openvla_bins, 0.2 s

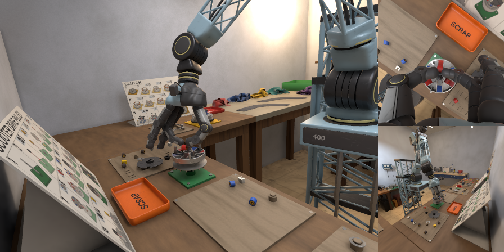R -14 53 643, -7 99 -8, -91 -3 42, 5, tips 0 -18 158, 30 95 177, 0 11 160, -30 95 176. Base. Camera 321, -9 -96 -26

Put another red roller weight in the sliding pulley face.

129 137 130 128 128 128 0 128 128 128 128 128 128 128 128 128 128 128 128 128 128 128
